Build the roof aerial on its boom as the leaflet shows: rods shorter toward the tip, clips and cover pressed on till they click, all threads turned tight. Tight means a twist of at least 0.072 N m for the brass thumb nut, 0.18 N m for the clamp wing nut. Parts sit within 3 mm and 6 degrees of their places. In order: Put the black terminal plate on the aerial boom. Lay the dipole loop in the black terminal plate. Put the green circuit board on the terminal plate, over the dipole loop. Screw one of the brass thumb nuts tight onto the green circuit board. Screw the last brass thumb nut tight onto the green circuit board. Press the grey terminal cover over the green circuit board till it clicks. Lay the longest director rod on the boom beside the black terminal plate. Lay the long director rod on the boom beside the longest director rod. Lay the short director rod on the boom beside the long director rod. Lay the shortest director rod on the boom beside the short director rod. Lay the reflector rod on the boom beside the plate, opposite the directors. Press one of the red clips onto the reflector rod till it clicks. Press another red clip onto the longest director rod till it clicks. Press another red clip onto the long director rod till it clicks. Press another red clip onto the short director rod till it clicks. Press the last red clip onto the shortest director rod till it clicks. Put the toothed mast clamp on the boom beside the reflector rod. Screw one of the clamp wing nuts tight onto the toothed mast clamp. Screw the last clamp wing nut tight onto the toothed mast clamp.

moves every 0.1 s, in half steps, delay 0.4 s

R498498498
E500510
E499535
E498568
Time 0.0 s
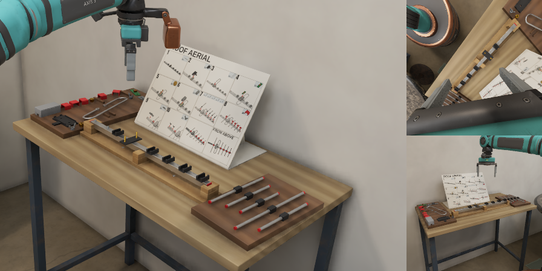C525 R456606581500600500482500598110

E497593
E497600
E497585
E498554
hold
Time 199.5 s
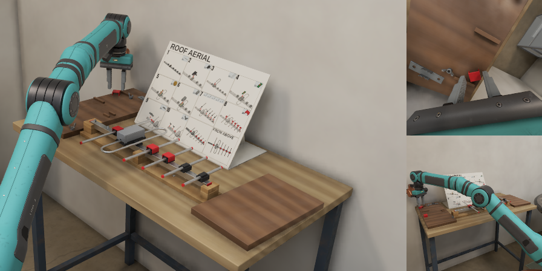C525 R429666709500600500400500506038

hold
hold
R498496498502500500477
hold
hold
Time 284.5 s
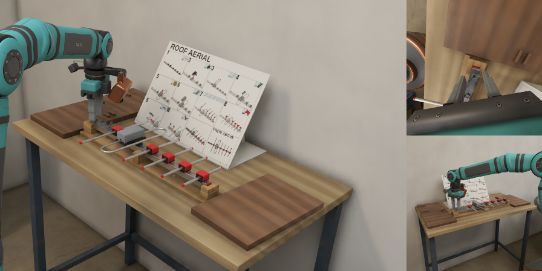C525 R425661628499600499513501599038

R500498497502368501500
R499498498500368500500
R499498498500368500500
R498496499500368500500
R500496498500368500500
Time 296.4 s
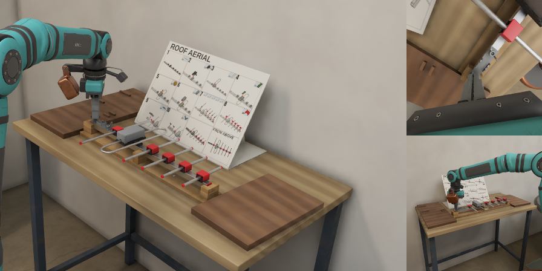C525 R425661628500600500499500400002

R499498499500632497500
R500498497501632498500
R499498497501632498500
R498498498500632500500
R498498498500632500500
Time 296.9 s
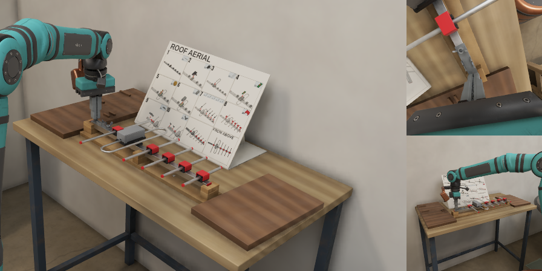C525 R425661628500600500413500450002

R500498498500632498500
R499498498499630498500
R499498498499630498500
R500498497500632500500
R499498497500632500500
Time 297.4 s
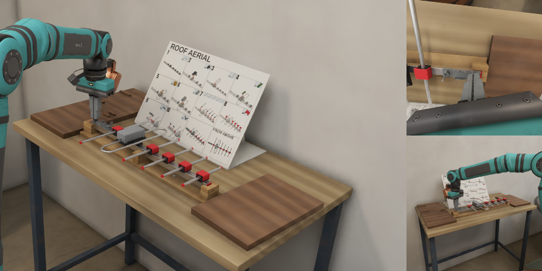C525 R425661628500600500414500550002

R499498497500632500500
R498498498498632500500
R498496498498632500500
R499496496500632500500
R498496497500632500500
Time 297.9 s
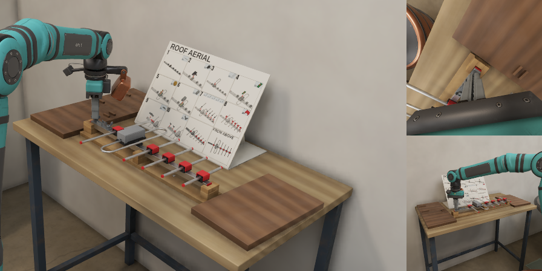C525 R425661628499600500500500600002

R497496497500632500500
R498496499500624500500
R498496499500584500500
R498496498500542500500
hold
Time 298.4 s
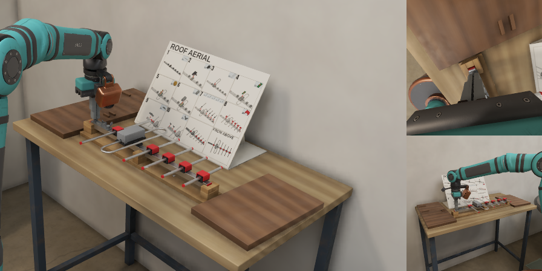C525 R425661628500600500587500550002

hold
hold
R498496498500498502536
hold
R500498498500500500500
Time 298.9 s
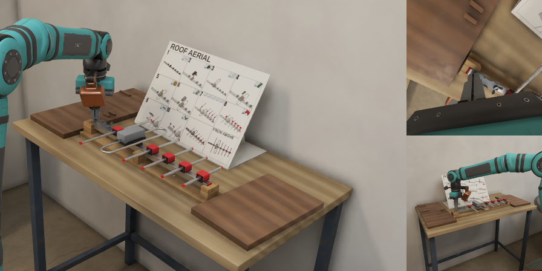C525 R425661628500600500600500504002

R500498498
R498498498500494500500
R498496498500456500500
R498498498500414500500
R498498498500386500500
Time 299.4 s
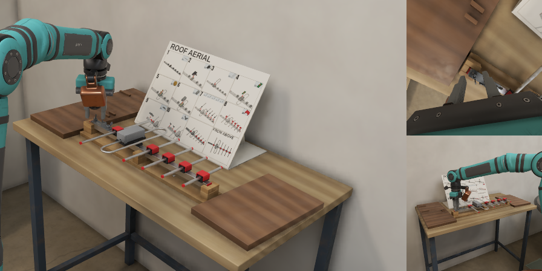C525 R425661628499600500600501504038

R499498498500378500500
R499496497500378500500
R500496497501376498500
R499496498502376499500
R499498498500376500500
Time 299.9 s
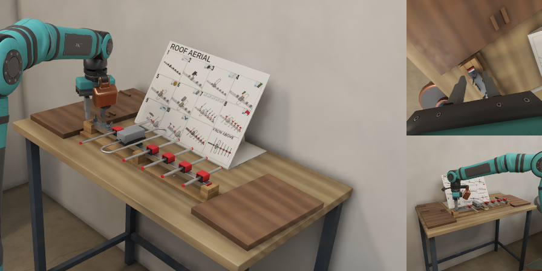C525 R425661628499600500584501554038

R497498499500376500500
R498498498500376500500
R498496498502376500500
R499496498502378501500
R499496497500378500500
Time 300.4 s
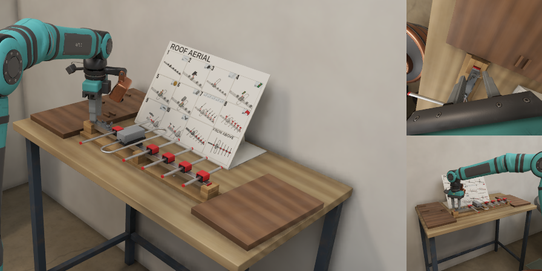C525 R425661628500600499502501600038

R500498497500376500500
R499498498500376500500
R499498498500384500500
R499496498500420500500
hold
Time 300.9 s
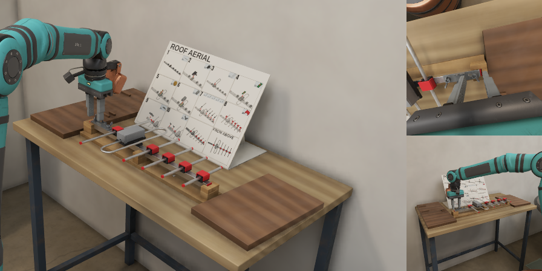C525 R425661628501600499418501557038

hold
R498498498500500500462
hold
hold
hold
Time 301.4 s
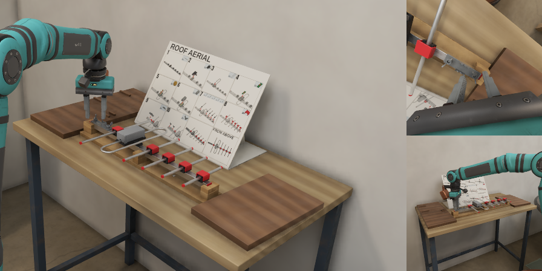C525 R425661628501600499400501496038

hold
hold
R498496498500540500500
R498496498500580500500
R498496498500610500500
R497496496500614500500
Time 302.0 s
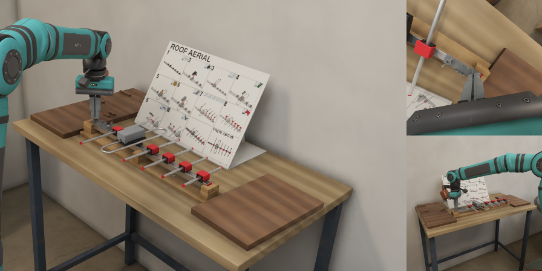C525 R425661628501600499400501496002

R499496496500616500500
R498496497500610500500
R497496497500576500500
hold
hold
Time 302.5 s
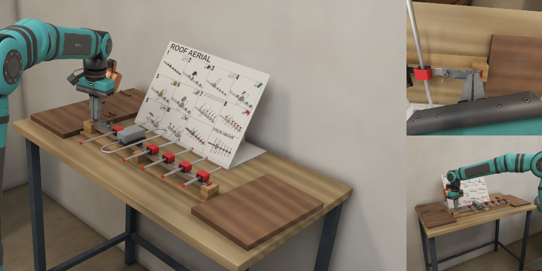C525 R425661628500600499414501551002

R498496499500504500500
hold
hold
hold
R498496496500502500510
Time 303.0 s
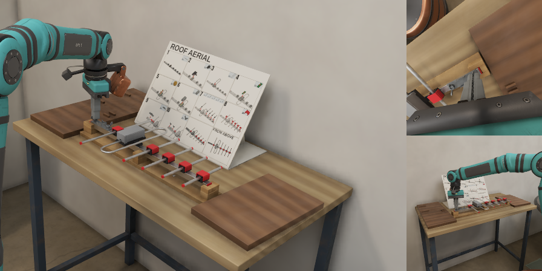C525 R425661628500600499450500586002

R498496496500502500508
hold
hold
hold
hold
R498476499
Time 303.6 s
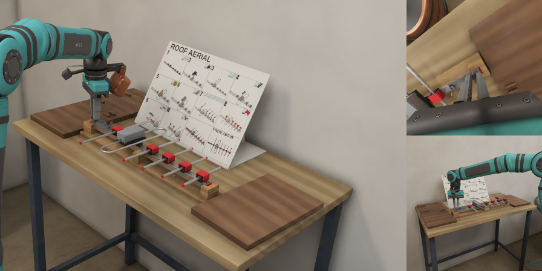C525 R425661628500600499451500587012

R498450499500500500517
R498416499
R499394497501500498536
R499374497
R499366497
R498374499
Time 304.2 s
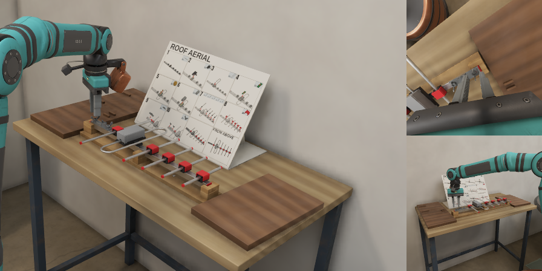C525 R425656628500600499451500587027

R498390499
R497414498
R497438496
R497464496
R499484497
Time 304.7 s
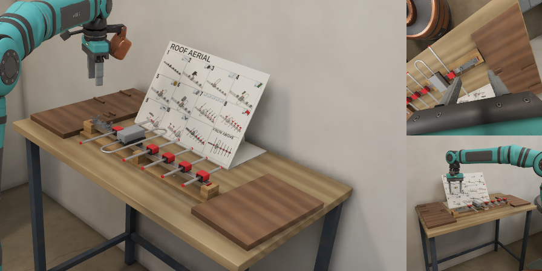C525 R425628628500600500451500587060

hold
hold
hold
hold
hold
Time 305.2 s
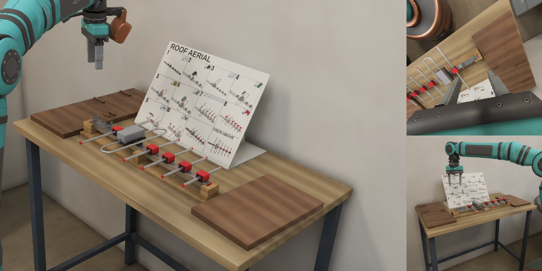C525 R425618628500600500451501587060

hold
hold
hold
hold
hold
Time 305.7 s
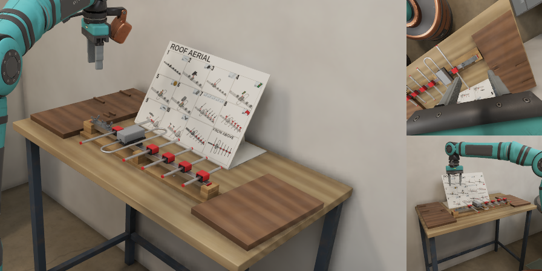C525 R425618628500600499451501587060

hold
hold
hold
hold
hold
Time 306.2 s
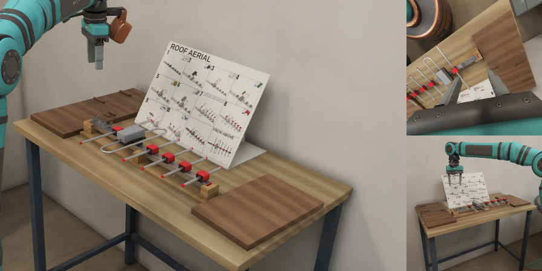C525 R425618628500600499451501587060

done
